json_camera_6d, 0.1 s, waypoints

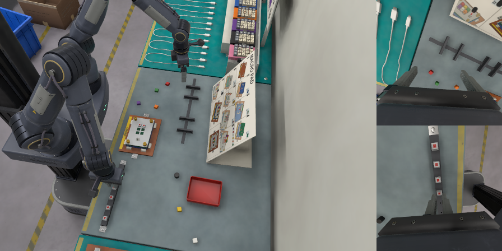R -290 225 1095, -3 53 85, -99 -15 6, 13. L -31 -257 1323, -2 53 84, 18 83 -52, 110. Base. Camera 1912, 2 -53 -85
{"right": {"position": [-0.290, 0.225, 1.095], "rotation": [-0.160, 0.834, -0.528, -0.987, -0.150, 0.063], "gripper": 0.013}, "left": {"position": [-0.031, -0.257, 1.323], "rotation": [0.984, -0.142, 0.110, 0.178, 0.833, -0.524], "gripper": 0.110}, "base": [0.000, 0.000, 0.000]}

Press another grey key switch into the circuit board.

{"right": {"position": [-0.290, 0.224, 1.094], "rotation": [-0.166, 0.832, -0.529, -0.986, -0.155, 0.065], "gripper": 0.013}, "left": {"position": [-0.031, -0.257, 1.323], "rotation": [0.983, -0.144, 0.116, 0.184, 0.831, -0.524], "gripper": 0.110}, "base": [0.000, 0.000, 0.000]}
